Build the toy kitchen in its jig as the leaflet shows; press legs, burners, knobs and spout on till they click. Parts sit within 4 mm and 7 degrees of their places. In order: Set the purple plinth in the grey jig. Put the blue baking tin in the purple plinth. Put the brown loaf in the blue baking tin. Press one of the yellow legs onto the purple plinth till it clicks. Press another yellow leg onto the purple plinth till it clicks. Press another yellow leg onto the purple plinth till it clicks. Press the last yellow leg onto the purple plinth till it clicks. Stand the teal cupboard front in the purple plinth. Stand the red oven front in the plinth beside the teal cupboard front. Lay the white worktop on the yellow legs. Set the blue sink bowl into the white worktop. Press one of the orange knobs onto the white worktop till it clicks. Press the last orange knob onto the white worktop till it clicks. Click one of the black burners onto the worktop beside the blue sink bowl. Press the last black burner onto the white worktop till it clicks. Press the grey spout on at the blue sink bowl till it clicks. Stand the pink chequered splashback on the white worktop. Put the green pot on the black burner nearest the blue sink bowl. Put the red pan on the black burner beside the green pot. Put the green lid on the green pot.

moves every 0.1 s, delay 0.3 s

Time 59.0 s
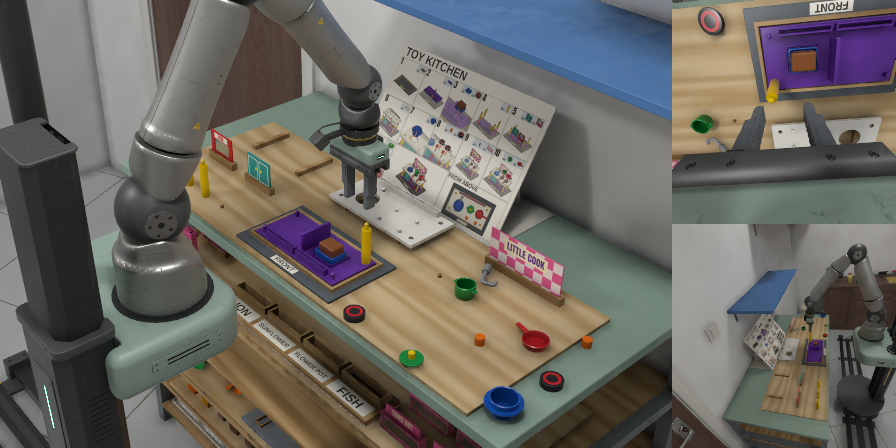C532 R504728636500600500435500576044e461605589

R450506539
R450506539
R450507539
R450507540
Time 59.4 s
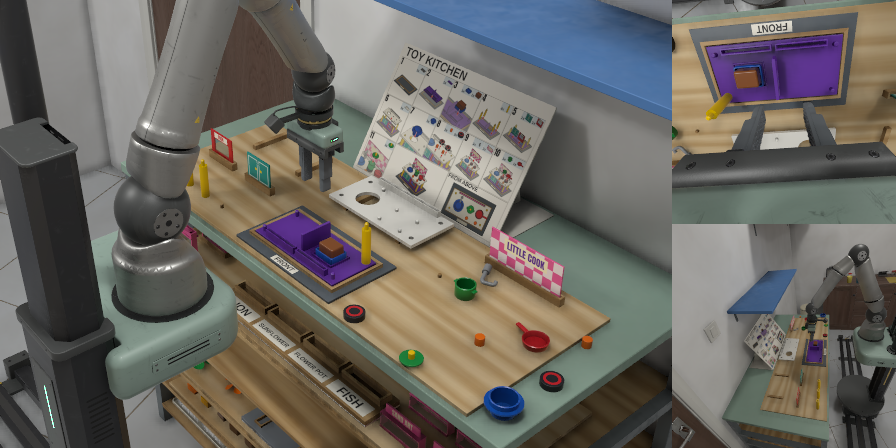C532 R485730651501600500435500576044e457605595

R450506540e494509527
R450506539
R450506539
R450506540
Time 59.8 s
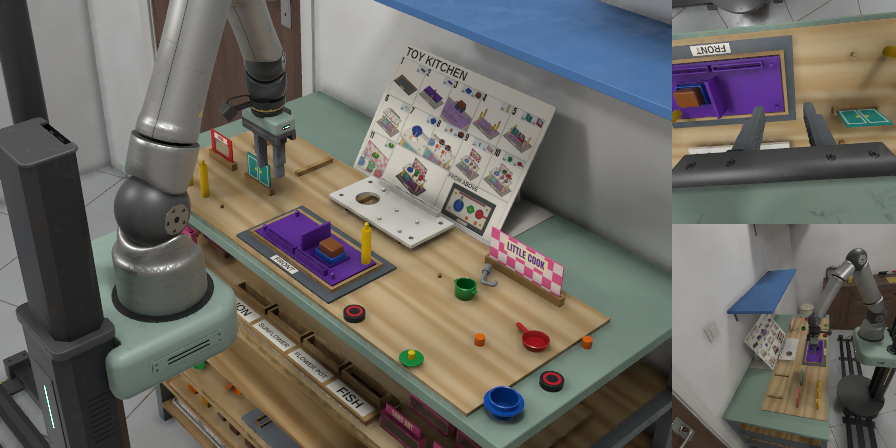C532 R460733670501600500435501576044e451609609

R453506537
R458505533
R468504525
R479503517
